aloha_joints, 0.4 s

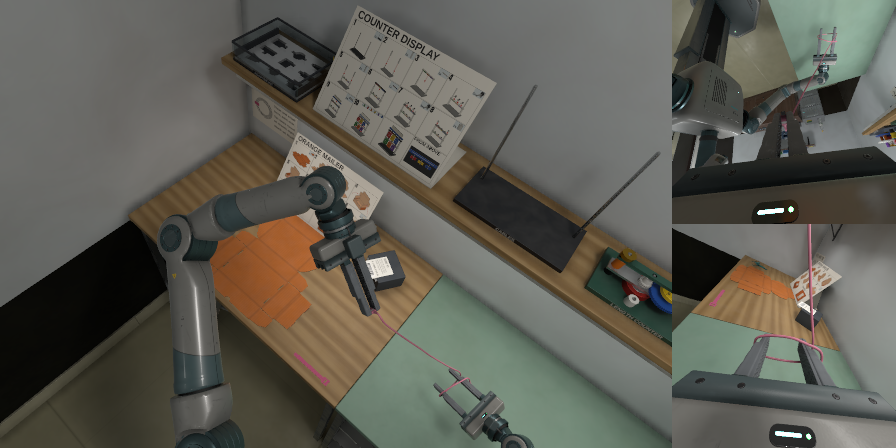R joints 31 30 -27 95 92 -61 110, 659 -80 983, 25 90 -37, 95 -15 28, 53. L joints 124 51 -79 95 152 -89 -41, 452 164 1491, -18 -71 -68, 97 -25 0, 11. Torso joints 790. Base. Camera 68 47 2308, 49 30 -82, 64 -76 11
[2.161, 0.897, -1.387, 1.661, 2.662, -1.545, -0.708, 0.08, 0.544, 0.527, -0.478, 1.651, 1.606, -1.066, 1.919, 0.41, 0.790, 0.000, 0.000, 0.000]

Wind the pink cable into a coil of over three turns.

[2.058, 1.180, -1.391, 1.887, 2.680, -1.529, -0.817, 0.00, 0.687, 0.610, -0.479, 1.771, 1.346, -1.091, 2.269, 0.42, 0.790, 0.000, 0.000, 0.000]
